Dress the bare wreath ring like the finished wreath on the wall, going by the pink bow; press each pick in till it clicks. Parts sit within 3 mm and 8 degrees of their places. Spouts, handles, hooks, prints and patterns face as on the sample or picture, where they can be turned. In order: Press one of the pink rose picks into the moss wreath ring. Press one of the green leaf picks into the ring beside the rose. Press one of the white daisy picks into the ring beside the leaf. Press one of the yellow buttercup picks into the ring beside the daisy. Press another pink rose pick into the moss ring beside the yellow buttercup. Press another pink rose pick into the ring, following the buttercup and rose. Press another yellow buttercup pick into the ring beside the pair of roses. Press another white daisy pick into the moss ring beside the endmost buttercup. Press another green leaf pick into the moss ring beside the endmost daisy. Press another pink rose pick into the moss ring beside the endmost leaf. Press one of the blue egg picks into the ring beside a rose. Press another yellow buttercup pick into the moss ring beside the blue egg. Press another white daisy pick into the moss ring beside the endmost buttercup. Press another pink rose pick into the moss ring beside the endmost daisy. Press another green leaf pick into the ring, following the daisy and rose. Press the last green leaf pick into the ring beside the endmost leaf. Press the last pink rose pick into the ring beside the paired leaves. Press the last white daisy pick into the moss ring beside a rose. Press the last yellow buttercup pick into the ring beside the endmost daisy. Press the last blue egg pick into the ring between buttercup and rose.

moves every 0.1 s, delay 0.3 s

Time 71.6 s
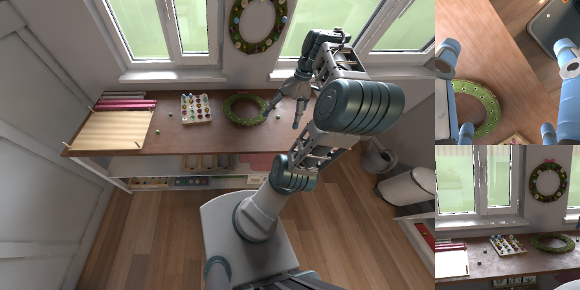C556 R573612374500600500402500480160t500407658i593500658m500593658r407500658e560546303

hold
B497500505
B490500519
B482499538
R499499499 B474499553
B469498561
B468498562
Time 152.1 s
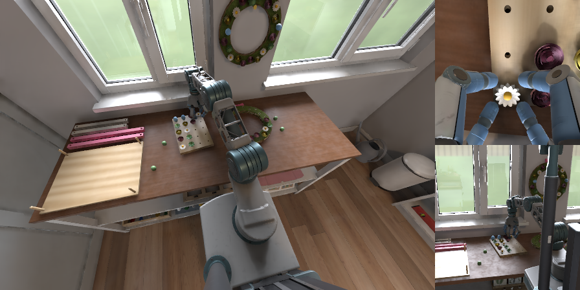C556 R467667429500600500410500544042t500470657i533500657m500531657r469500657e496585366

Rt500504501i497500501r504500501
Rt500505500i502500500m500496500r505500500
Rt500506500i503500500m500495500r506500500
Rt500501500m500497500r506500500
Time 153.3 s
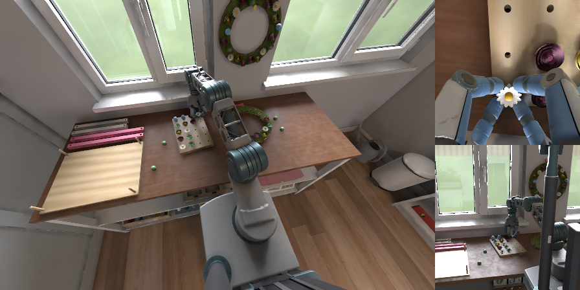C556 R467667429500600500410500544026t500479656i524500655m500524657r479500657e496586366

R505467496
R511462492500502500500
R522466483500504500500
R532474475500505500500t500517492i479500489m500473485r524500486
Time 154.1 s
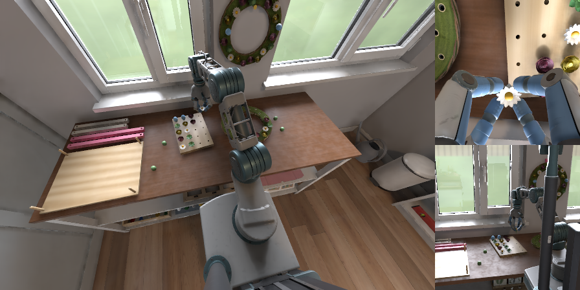C556 R478648421500600501413500549026t500479657i524500655m500524657r479500657e504569357

R543500467499507500500e533480473
R542500467499507500500
R543500467499507500500
R542501467499507500500
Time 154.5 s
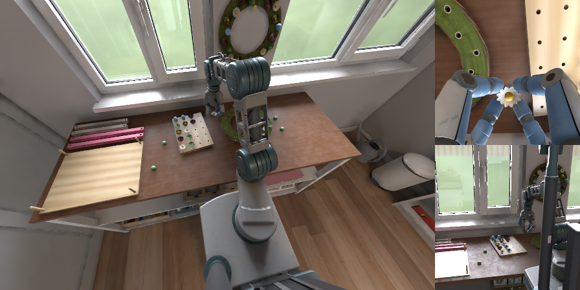C556 R498647405500600501420499559026t500479656i524500655m500524657r479500657e522554342

R542504467499507499500
R541507469499506499500t500519490i474500486m499469482r528500483
R530511478499504500500t500516492i479500489m499474485r524500486
R517512487499503500500t500515493i481500491m499475487r522500488
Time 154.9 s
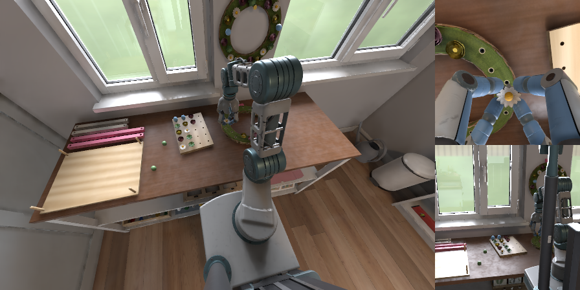C556 R516648391500600501426499568026t500479656i524500655m500524657r479500657e533549329

R507508494m499475487
Rm499475487
Ri480500490m499475486
hold
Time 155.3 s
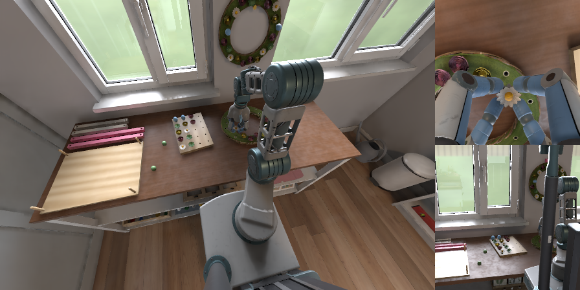C556 R525652384500600500430500571026t500479657i524500655m500524657r479500657e538548324

R500502500
R501512500
R502522500
R502523500m499475486
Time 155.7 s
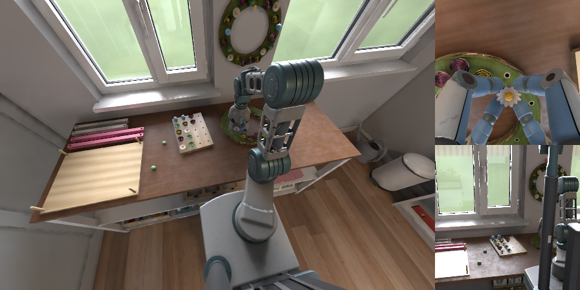C556 R525652384500600500430500571027t500479657i524500656m500524657r479500657e538548325

R501518500t500517492i477500488m499471484r525501486
R500514500t500519490i474500485m499468481r528501483
R500514500t500515493i480500490m499475486r522501488
R500514500m499475486
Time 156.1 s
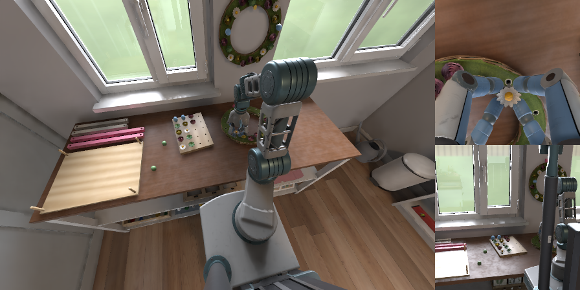C556 R526661384500600500430500571026t500479657i524500656m500524657r479500657e537549330

R500514500m498475486
R500513500m498475486
R500513500t500517491i478500489m500474486r524500486
R500513500t500519490i475500487m500471484r527500484
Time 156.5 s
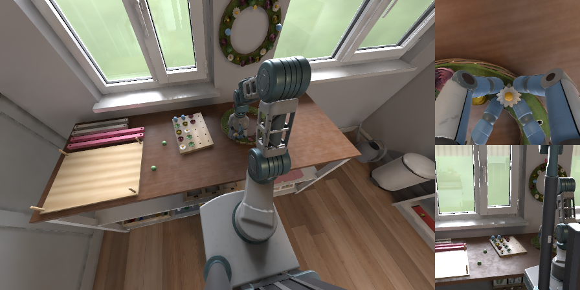C556 R525667384500600500430500571026t500478657i524500655m500524657r479500657e536551334

Rt500521488i472500484m500468481r530500481
Rt500522488i471500483m500467480r532500480
hold
R501511499
R501503499
R500495499
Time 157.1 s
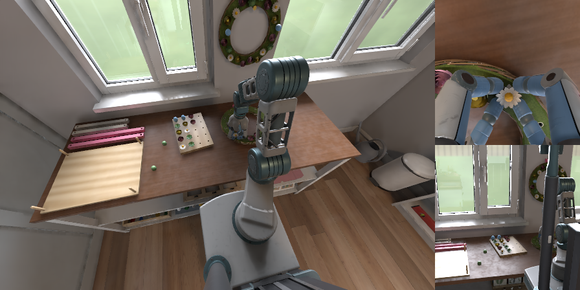C556 R525667385499600501430499571026t500479656i524500655m500524656r479500656e536551335

R500494499
R500495500
hold
hold
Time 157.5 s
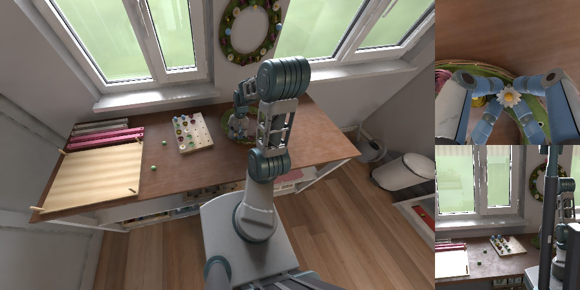C556 R525666383500600500430500571026t500479656i524500655m500524656r479500656e536550333

R500501500t500517492i477500488m500474486r525500486
R500502500t500506498i492500497m500491496r509500496
R500496500t500499500i501500500m500501500r499500500
R500487500t500497500i503500500m500503500r497500500
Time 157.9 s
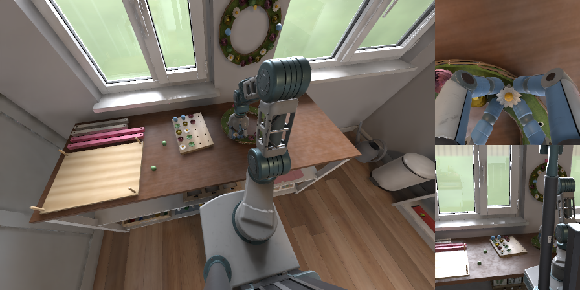C556 R525666384500600500430500571026t500479656i524500655m500524656r479500656e536550333

R497476500t500495500i505500500m500504500r495500500
R491470499500499500500t500483500i517500501m500515500r483500500
R477474499500497500500i513500501m500513500r484500500
R462481499500494500500t500489500i509500501m500510500r488500500
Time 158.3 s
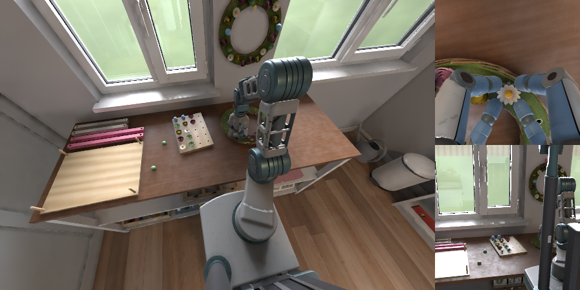C556 R525661384500600500430500571033t500475657i527500656m500527657r475500657e536549330

R452490498500493500500
R449497498500493500500
R450500498499493500500
R449500499499493500500
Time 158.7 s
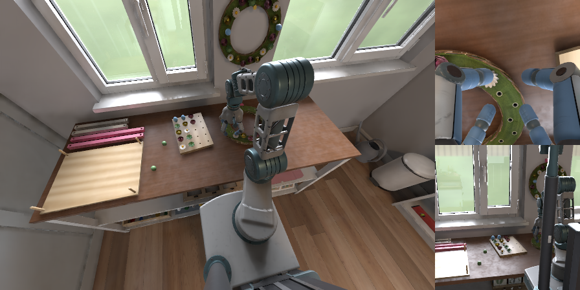C556 R514653383500600501426499567060t500460657i540500657m500539657r460500657e534548326

R449500498500493500500
R450500498501493500500
R450500498500493500500
R450501498500493501500
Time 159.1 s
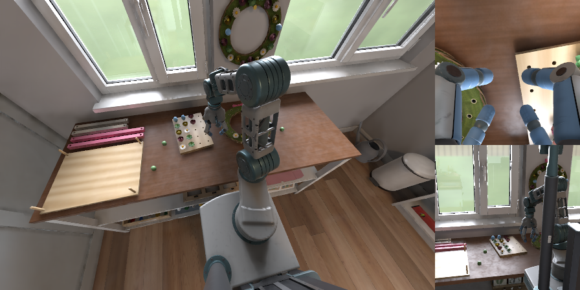C556 R489653383500600500418500558061t500460657i540500657m500540657r460500657e520550330

R449503498500493501500
R452504498500493501500
R464507499500495500500
R479509500501497500500
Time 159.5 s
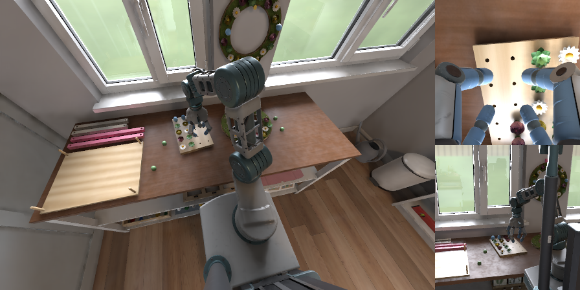C556 R467653382500600500413500549061t500460657i540500657m500540657r460500657e507552333

R491507500
hold
hold
hold
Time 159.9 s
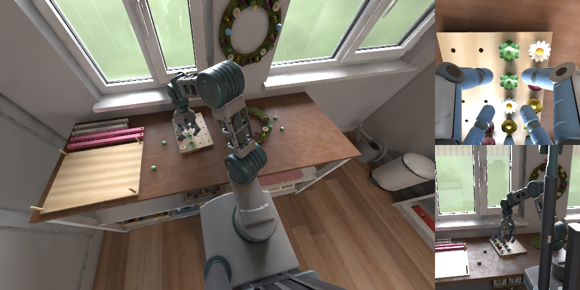C556 R457656382501600500410500544061t500460657i540500657m500540657r460500657e499555336

hold
R500513500t500504500i496500500m500496500r504500500
R500525500
R500526500r504500500
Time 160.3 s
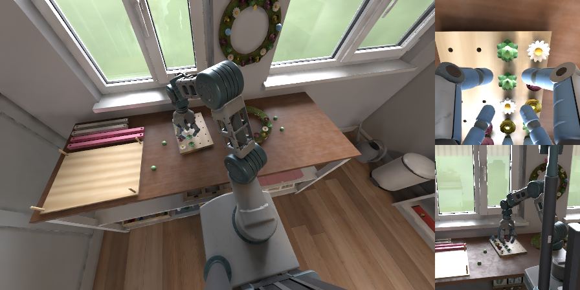C556 R456656382500600500410500544061t500460657i540500657m500540657r460500657e499555335

R501519500t500504500i496500500m500496500r504500500
R501511500i496500501m500496501r504500501
R500505500t500504501r504500501
R500502500t500504500i496500500m500496500r504500500
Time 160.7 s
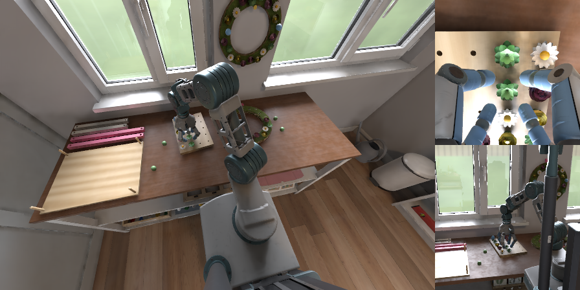C556 R456665382500600500410500544054t500464657i536500657m500537657r463500657e496558338

Rt500504500i495500500m500495500r506500500
Rt500505500i495500500m500494500r506500500
Rt500505500i495500500m500495500r505500500
Rt500505500i495500500m500495500r506500500
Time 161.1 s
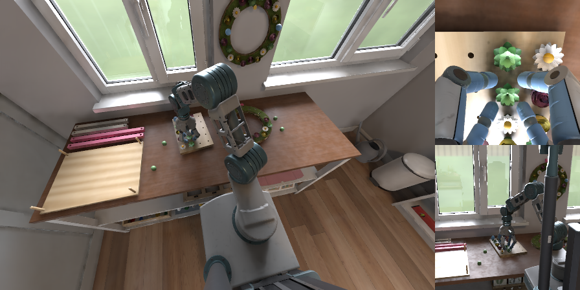C556 R456667382500600500410500544043t500469657i531500657m500531658r469500658e495559339

Rt500505500i495500500m500495500r506500500
Rt500505500i495500500m500495500r505500500
Rt500500499i499500499m500499499r502500499
Rt500508496i486500493m500486493r514500493
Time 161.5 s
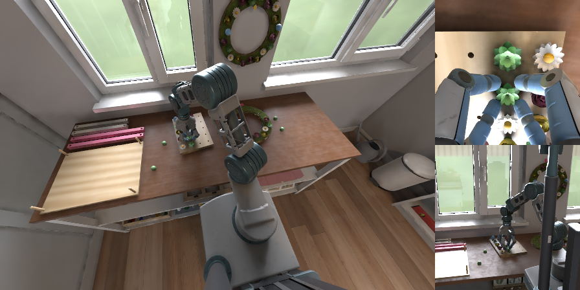C556 R456667382500600500410500544031t500475657i526500658m500526658r475500658e495559339

Rt500517491i473500485m500473485r527500485
Rt500523488i466500479m500466479r535500478
hold
Rt500521489r533500479
